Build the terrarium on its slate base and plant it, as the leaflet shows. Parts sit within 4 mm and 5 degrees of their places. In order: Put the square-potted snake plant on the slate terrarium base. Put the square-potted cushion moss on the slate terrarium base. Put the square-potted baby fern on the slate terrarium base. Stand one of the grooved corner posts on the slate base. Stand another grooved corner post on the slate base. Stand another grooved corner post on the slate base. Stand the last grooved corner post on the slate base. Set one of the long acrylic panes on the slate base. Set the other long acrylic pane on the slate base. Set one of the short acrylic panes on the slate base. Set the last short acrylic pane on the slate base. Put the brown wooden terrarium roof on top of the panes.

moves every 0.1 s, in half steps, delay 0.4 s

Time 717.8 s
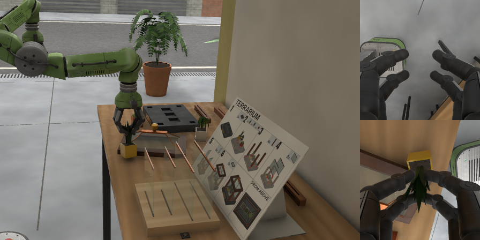C521 R462639592501600499407501463011t519486644i518514643m482505641r482493642e389574566 L334616727500600500580500560034t518525646i518476647m482476647r482525647e309575657

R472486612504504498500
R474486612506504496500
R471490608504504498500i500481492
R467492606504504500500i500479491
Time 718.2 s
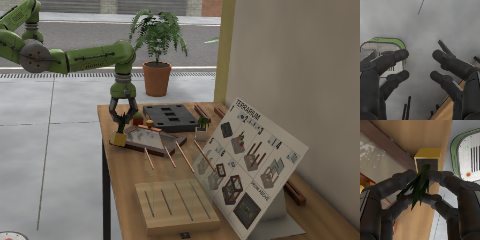C521 R454638613499600498406499466014t519488645i518518645m482504642r482492643e389573574 L334616726500600500580500560034t518525646i518476647m482476647r482525647e309575657

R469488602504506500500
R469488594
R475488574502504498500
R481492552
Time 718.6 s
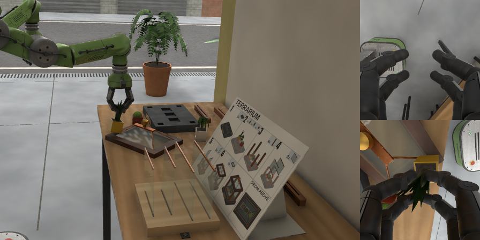C521 R448636636500600499405500469008t519489645i518513644m482504641r482493643e391571585 L334616727500600500580500560034t518525646i518476647m482476647r482525647e309575657

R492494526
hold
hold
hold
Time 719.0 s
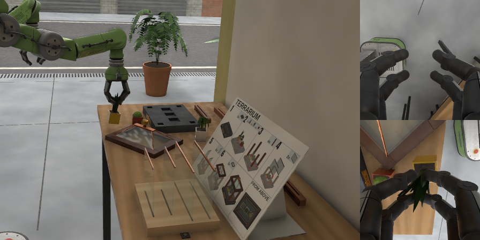C521 R443634653501600499404500472008t519489645i518513645m482504641r482493643e392568594 L334616727500600500580500560034t518525646i518476647m482476647r482525647e309575657

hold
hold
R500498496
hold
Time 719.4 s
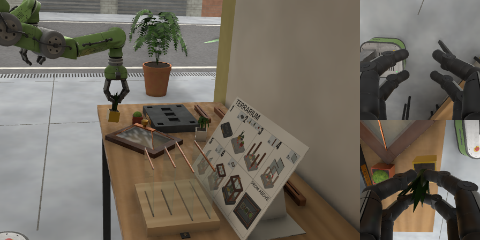C521 R443634654501600500404501472008t519489645i518513645m482504641r482493643e392567595 L334616727500600500580500560034t518525646i518476647m482476647r482525647e309575657

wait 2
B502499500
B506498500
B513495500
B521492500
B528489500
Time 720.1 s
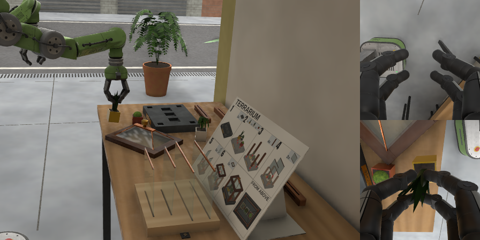C521 R443634654501600500404501472008t519489645i518513645m482504641r482493643e393568594 L334616727500600500580500560034t518525646i518476647m482476647r482525647e309575657

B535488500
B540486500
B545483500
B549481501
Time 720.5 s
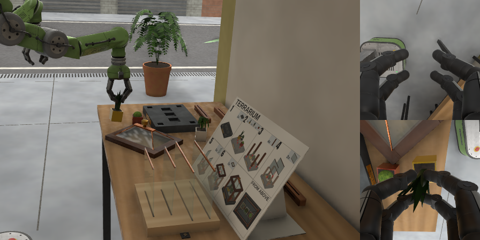C521 R449633655501600500404501472008t519489645i518513645m482504641r482493643e401567597 L340616728500600500580500560034t518525646i518476647m482476647r482525647e317575659

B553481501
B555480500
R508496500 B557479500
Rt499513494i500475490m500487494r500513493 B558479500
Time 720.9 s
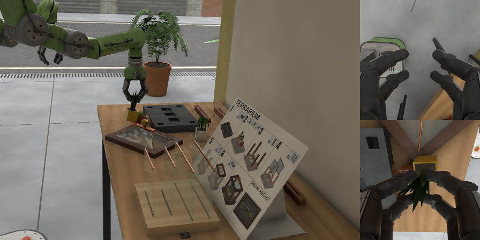C521 R467634660501600500404501472008t519489645i518513645m482504641r482493643e420567602 L358616734500600499580500560034t518525646i518476647m482476647r482525647e336575664

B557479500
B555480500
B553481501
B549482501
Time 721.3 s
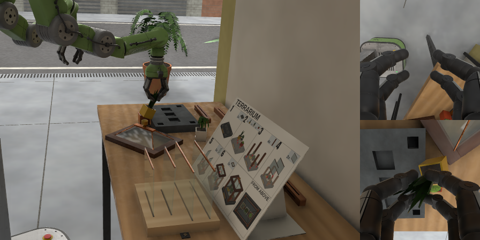C521 R490633667500600500404500471000t519494642i518510644m482505642r482494643e444567609 L381616740500600500580500560034t518525646i518476647m482476647r482525647e360575671

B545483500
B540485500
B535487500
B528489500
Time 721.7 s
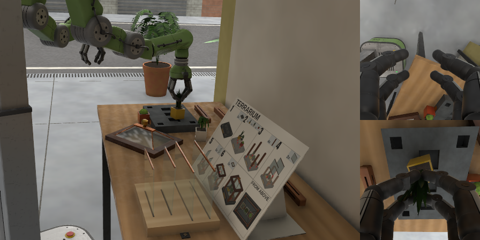C521 R514634674500600500404500471000t520494642i518509644m482505642r482493643e466568615 L405616747500600500580501560034t518525646i518476647m482476647r482525647e382575677

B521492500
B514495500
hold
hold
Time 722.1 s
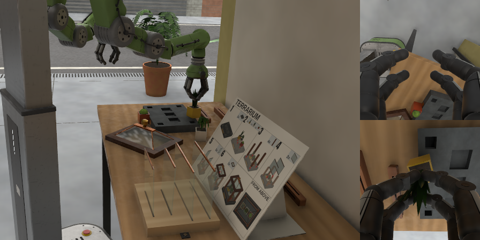C521 R531634678501600500404501471000t520494642i518509644m482505642r482493643e481568619 L422616751500600500580501560034t518525646i518476647m482476647r482525647e397575681

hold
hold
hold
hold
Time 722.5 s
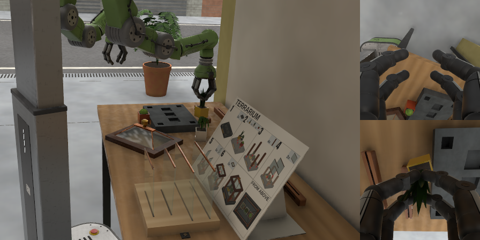C521 R536634679500600500404500471000t520494642i518509644m482505642r482493643e484568620 L427616752500600500580501560034t518525646i518476647m482476647r482525647e401575682

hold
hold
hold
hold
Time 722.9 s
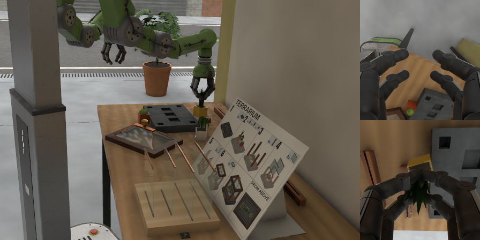C521 R535634679501600500404501471000t520494642i518509644m482505642r482493643e485567620 L426616752500600500580500560034t518525646i518476647m482476647r482525647e401575683

hold
R482498508
R462498517
R438498529
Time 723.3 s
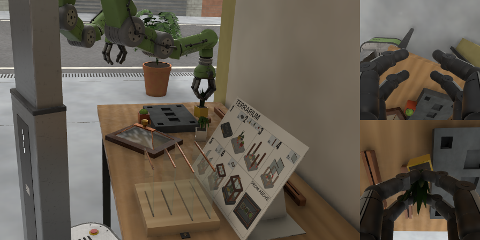C521 R535634679501600500404501471000t520494642i518509644m482505642r482493643e485568620 L426616752500600500580500560034t518525646i518476647m482476647r482525647e401575682

R421498537
R411498543
R407496545
R409496545502502502500
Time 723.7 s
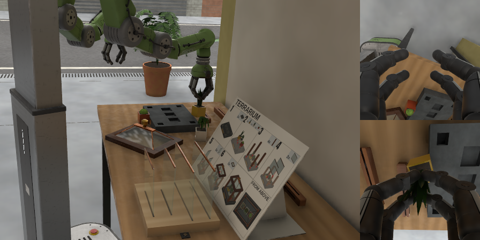C521 R530634682501600500404501471000t520494642i518509644m482505642r482493643e481569621 L426616752500600500580500560034t518525646i518476647m482476647r482525647e401575683

R411500543
R419512539
R434526531
R460534517
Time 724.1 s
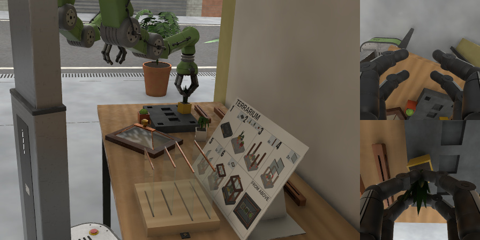C521 R512634691501600500404501471000t520494642i518509644m482505642r482493643e473570624 L426616752500600500580500560034t518525646i518476647m482476647r482525647e401575682

R482544504
R498532498t499507498i500484493m500487495r500515493
R502516496
Rt500508497m500486494r500515493
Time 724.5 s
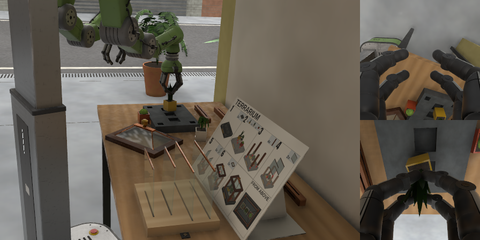C521 R496636699501600500404501472000t520495642i518508643m482505641r482494643e468571627 L426616752500600500580500560034t518525646i518476647m482476647r482525647e401575682

Rt500496504i500508504m500504504r500497504
Rt500497503m500503504r500498503
R500494498502504502500t499499503r500500502
R500488498504508504500t499502501m500498501r500504500
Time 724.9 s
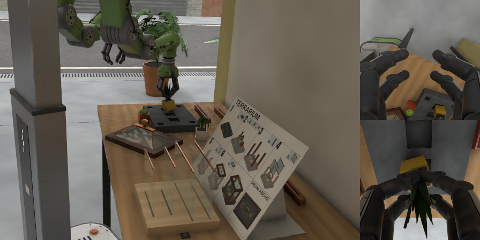C521 R496642700500600500404500472000t519495643i518506643m482505642r482494643e468572627 L426616753500600500580500560034t518525646i518476647m482476647r482525647e401575683

R500490498504510508500t500504500m500496500r500504500
R500494496506512508500t500504498i500492497m500493497r500506497
R502496496506512508500t500510495i500482493m500484492r500515492
R500496496506514510500t500515492i500474488m500475486r500524487
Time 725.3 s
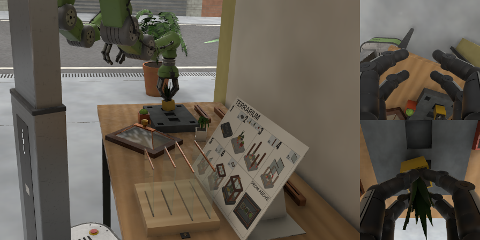C521 R496641700499600501403500474004t519492646i518513647m482508646r482492646e469572626 L426616752500600500580500560034t518525646i518476647m482476647r482525647e401575683

R500496496506514510500r500523487
R500496496504514510500
R500498498504512508500i500480489
R500496498504512508500
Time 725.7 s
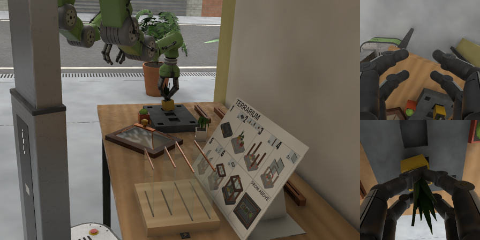C521 R496640700494600505402495482000t519496645i518507645m482506646r482495646e470573625 L426616752500600500580500560034t518525646i518476647m482476647r482525647e401575682

hold
hold
hold
R500498496500500498500
